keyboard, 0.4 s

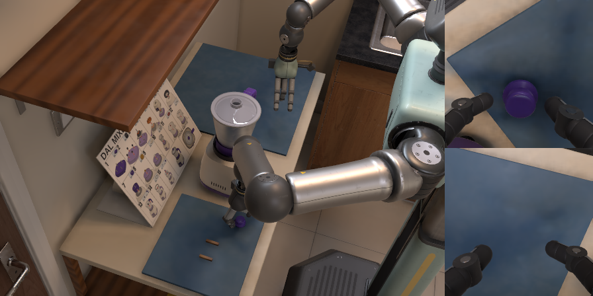R 257 1128 1309, 0 100 1, -3 1 -100, 49, tips 0 -34 144, 23 103 129, 0 33 147, -23 101 130. L 114 1249 854, 0 100 1, -80 0 -60, 47, tips 0 33 145, 23 -99 132, 0 -32 147, -23 -99 132. Base. Camera 1291, 3 74 67, 100 -5 0

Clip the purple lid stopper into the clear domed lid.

L> x25 thumb 0 -14 0 index 0 1 2 middle 0 13 0 ring 0 1 2
